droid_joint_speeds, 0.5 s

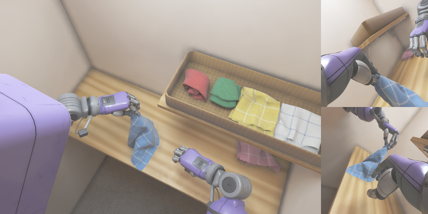R joints 22 27 -2 103 81 -80 -62, 406 -140 924, 10 36 -93, 25 89 37, 33, tips 15 23 124, 21 71 125, 4 71 125, -13 71 122. L joints 40 47 -37 117 54 -36 -1, 482 72 1014, 35 -37 -86, -59 63 -50, 0, tips 15 -40 125, 21 -50 126, 4 -48 125, -13 -47 122. Torso joints 505. Base. Camera 183 -213 1748, 42 26 -87, 44 -90 -5

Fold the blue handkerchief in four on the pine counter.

[0.00, 0.00, 0.00, 0.00, 0.00, 0.00, 0.00, 0.66, 0.000, 0.000, 0.000, 0.000, 0.000, 0.000, 0.000, 0.000, 0.000, 0.000, 0.000, 0.000, 0.13, -0.11, 0.23, 0.30, -0.37, -0.71, 0.76, 1.00, 0.000, 0.000, 0.000, 0.000, 0.000, 0.000, 0.000, 0.000, 0.000, 0.000, 0.000, 0.000, 0.000, 0.000, 0.000, 0.000]
